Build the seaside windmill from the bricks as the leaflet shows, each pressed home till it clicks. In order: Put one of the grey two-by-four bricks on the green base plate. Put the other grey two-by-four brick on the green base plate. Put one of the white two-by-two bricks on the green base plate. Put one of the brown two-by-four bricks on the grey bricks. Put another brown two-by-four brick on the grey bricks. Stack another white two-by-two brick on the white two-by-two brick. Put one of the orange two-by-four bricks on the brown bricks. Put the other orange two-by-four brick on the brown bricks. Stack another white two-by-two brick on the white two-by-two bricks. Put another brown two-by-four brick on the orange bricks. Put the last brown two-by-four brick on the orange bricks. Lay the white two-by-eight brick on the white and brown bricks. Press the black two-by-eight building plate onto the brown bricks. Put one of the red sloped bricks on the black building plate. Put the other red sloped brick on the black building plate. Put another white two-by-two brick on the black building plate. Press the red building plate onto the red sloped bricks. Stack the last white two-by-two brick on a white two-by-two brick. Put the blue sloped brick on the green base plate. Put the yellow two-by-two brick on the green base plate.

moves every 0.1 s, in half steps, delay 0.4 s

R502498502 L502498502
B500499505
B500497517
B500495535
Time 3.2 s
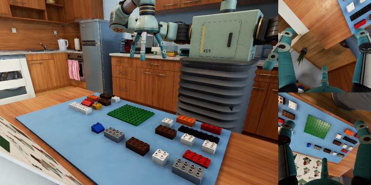C518 R503514412500600500575500434142t500418647i571541647m429541647e469474470 L580512318500600500425500566142t500582647i571459647m429459647e649465330

B500492551
B501490563
B501488571
L498496504 B501488574
R498498502 B500489571
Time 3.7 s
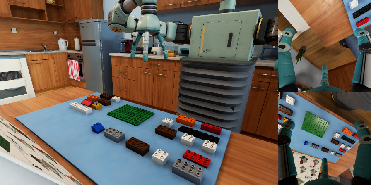C518 R506514405500600500581500441142t500418647i571541647m429541647e468474460 L591512317500600500419500559142t500582647i571459647m429459647e658465335

B500490562
B500492550
B500495534
B500498517
hold
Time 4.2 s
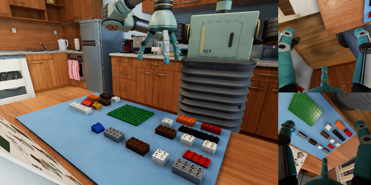C518 R518514386500600500592500462142t500418647i571541647m429541647e467474430 L621512321500600500408500538142t500582647i571459647m429459647e682465354

hold
hold
hold
Rt500499499i501501499m499501499
Rt500492496i507504496m493504496
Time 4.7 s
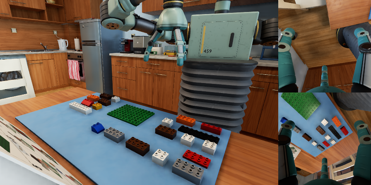C518 R522514381500600500595500468142t500418647i571541647m429541647e468474422 L629512323500600500405500532142t500582647i571459647m429459647e688465360

Rt500482489i516509490m484509490
Rt500477484i522512485m479512485
Rt500480484i519511485m481511485
hold
hold
hold
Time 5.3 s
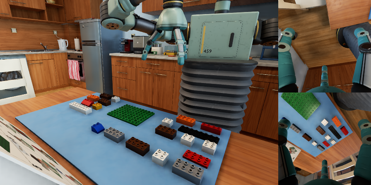C518 R522514381500600500595500468142t500403637i584548639m417548639e468474422 L629512324500600500405500532142t500582647i571459647m429459647e688465360

hold
R500504494502498500500t500507506i493496505m507496505
R502510484502496498500t500512510i488493508m512493508
R504518472504494498500t500512510i489493509m511493509
R504522466502494496500t500513510i490494508m510494508
R504528458502494498500t500512508i489494508m511494508
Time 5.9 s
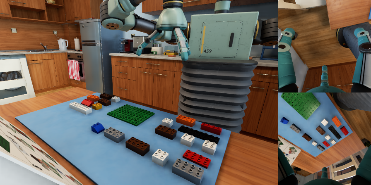C518 R522514381500600500595500468142t500391627i595555629m405555629e468474422 L629512324500600500405500532142t500582647i571459647m429459647e688465360

R504532452502494498500t500512507i488493508m512493508
R507536444504492498500t500510506i489494507m511494507
R507538440504492496500t500508503i490495504m510495504
R509540438t500506502i491495502m509495502
R507540438502494496500t500506501i490494501m510494501
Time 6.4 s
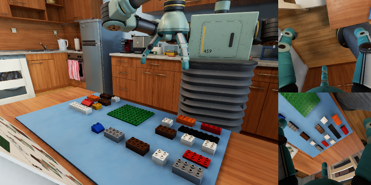C518 R523518375502600503596499471142t500410642i579546641m421546641e471477418 L629512323500600500405500532142t500582647i571459647m429459647e688465360

R507540440502494498500t500505500i489494500m511494500
R507540440502494498500t500506500i490494500m510494500
R509540440502494498500t500510500i490494500m510494500
R509538438502494496500t500510500i490494500m510494500
R507540438502492496500t500509500i490494500m510494500
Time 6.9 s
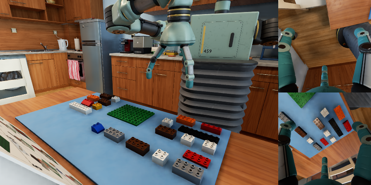C518 R524527362504600506597498476134t500422647i564537647m437537647e477481410 L629512323500600500405500532142t500582647i571459647m429459647e688465360

R507540438502492496500t500508500i490494500m509494500
R507540438t500508500i496497500m504498500
R507540440502494498500t500509500i496498500m504498500
R507540440502494498500t500509500m502499500
R507538440502494496500t500501500i496498500m504498500
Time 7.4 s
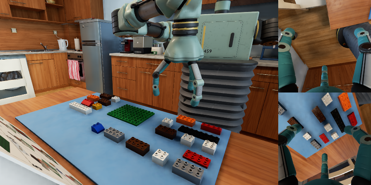C518 R526536349506599509598496481102t500435647i548528647m452528647e486485402 L629512323500600500405500532142t500582647i571459647m429459647e688465360

R507536442502494496500t500509500i483490498m517490498
R505534448502494496500t500503500i500499500m501500500
R504530454500494498500t500504500i503502500m497502500
R502526462500494498500
R502520470500494496500
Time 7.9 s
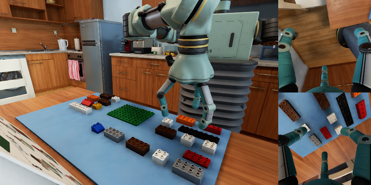C518 R528544335508599512599494485087t500445647i543525647m457525647e498488393 L629512323500600500405500532142t500582647i571459647m429459647e688465360

R502514478502494496500
R502508488
hold
hold
hold
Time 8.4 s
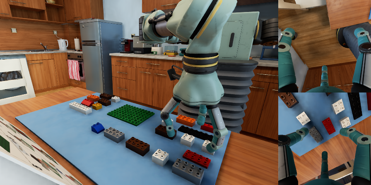C518 R529551326510599514599492490084t500449647i543525646m457525647e511491387 L629512323500600500405500532142t500582647i571459647m429459647e688465360

hold
hold
hold
R500496508
R500494510
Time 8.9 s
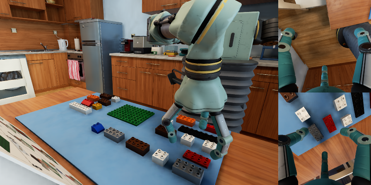C518 R529552324510598514599491491084t500449647i543525646m457525647e514491386 L629512324500600500405500532142t500582647i571459647m429459647e688465360

hold
hold
hold
hold
R498520506
R498542506500498500500
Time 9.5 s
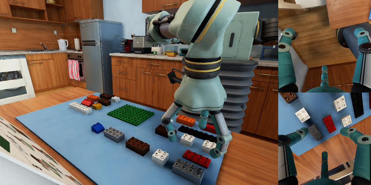C518 R529551325510598514599491491084t500449647i543525646m457525647e513491387 L629512324500600500405500532142t500582647i571459647m429459647e688465360

R496566506
R496572504
R496562506
R498546506
R500530506
R500520506
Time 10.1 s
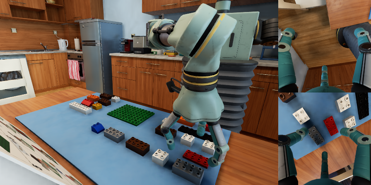C518 R529558325510598515599491492084t500449647i543525646m457525647e514494387 L629512323500600500405500532142t500582647i571459647m429459647e688465360

R500512506
hold
hold
hold
Rt500504500i496498500m504498500
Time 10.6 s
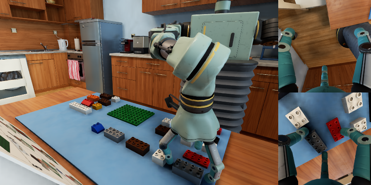C518 R529568325510598515599491492084t500449647i543525646m457525647e516500387 L629512324500600500405500532142t500582647i571459647m429459647e688465360

Rt500512500i490494500m510494500
Ri490494500m510494500
Rt500512500i490494500m510494500
Rt500499500i490494500m499500500
Rt500505499i496497499m505495499
Rt500515496i486492495m517487495
Rt500525492i478487489m529481489
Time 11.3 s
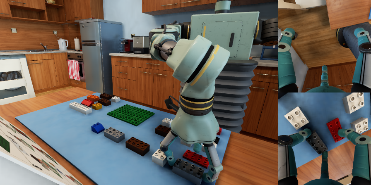C518 R529568325510598514599491492069t500457647i535520647m463523647e516501387 L629512323500600500405500532142t500582647i571459647m429459647e688465360

Rt500527491i477487488m531478487
Rt500528491i482490491m529473486
Ri492496497m523469487
Rt500527491i498499501m518466488
Rm518465488
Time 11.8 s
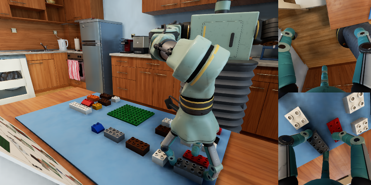C518 R528568325510598514599491492054t500460647i520511643m467526646e516501387 L629512323500600500405500532142t500582647i571459647m429459647e688465360

Rm517464488
hold
R500492506i498500499m517463487
R500482506
R500470506i499501499m517462486
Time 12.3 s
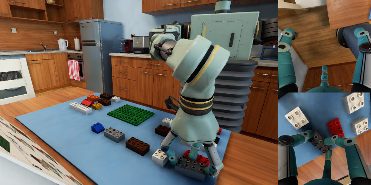C518 R528568325510598515599491492041t500461646i506504637m474529645e516501387 L629512323500600500405500532142t500582647i571459647m429459647e688465360

R500460506
R498456508498492500500i500499500m517463487
R498456510496478498500
R492464518492462496500
R486472526492454496500
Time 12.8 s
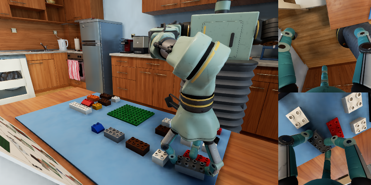C518 R528566325510598514599491492041t500461646i505504636m472527646e515499387 L629512323500600500405500532142t500582647i571459647m429459647e688465360

R480480536490452496500
R478486544492452498500
R476492548492452498500
R476494548492452498500
R474496548492452498500
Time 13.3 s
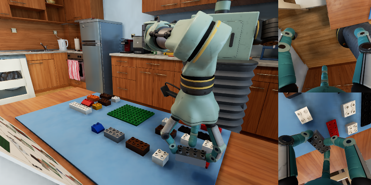C518 R527558327508599512599490512041t500461646i505503636m469526646e506494390 L629512323500600500405500532142t500582647i571459647m429459647e688465360

R474496548494452498500e448506537
R472498548494452498500e452508536
R472500548494452498500t501528491m519464486e454504536
R472502548494452498500
R474502548494452500500
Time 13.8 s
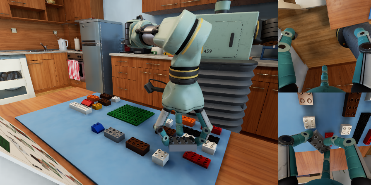C518 R522557335506599509590490543041t500461646i505503636m469526646e494493396 L629512324500600500405500532142t500582647i571459647m429459647e688465360

R474500548494452500500
R474500546494450500500
R474502548494450500500
R474502546494452502500
R474502546494452502500
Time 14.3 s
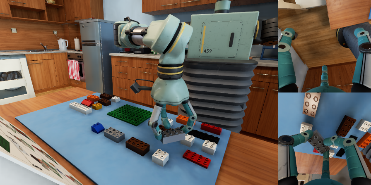C518 R516558345504600506567493574042t500461646i505503636m466525646e481493406 L629512324500600500405500532142t500582647i571459647m429459647e688465360

R474500546494452502500
R474502548496452502500
R474502548496452502500
R474502548496452502500
R474502546496450502500
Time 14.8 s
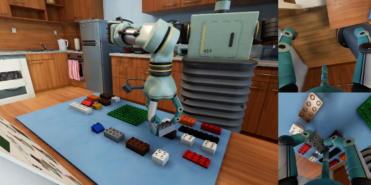C518 R511559353502600503540496591042t500461646i505503636m465524647e475492412 L629512324500600500405500532142t500582647i571459647m429459647e688465360

R474500546496450504500
R474502546496452504500
R474500546496452504500
R476502546496452504500
R474502548498452504500
